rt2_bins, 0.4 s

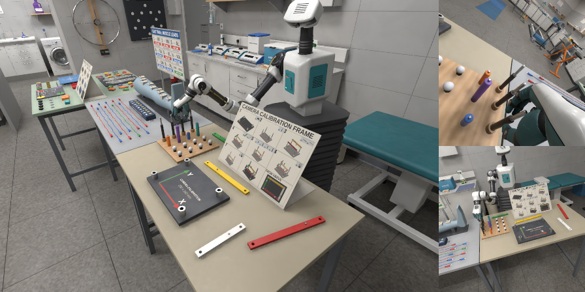R 623 -203 914, 3 1 -100, 100 6 4, 20, tips 16 32 123, 24 66 125, 6 67 124, -10 40 64, -22 39 58. Base. Camera 758 1034 1466, -23 -83 -52, -96 29 -4

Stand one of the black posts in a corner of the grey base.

0 128 128 125 128 128 128 181 128 126 128 128 129 128 128 128 128 127 128 128 128 129 128 128 128 128
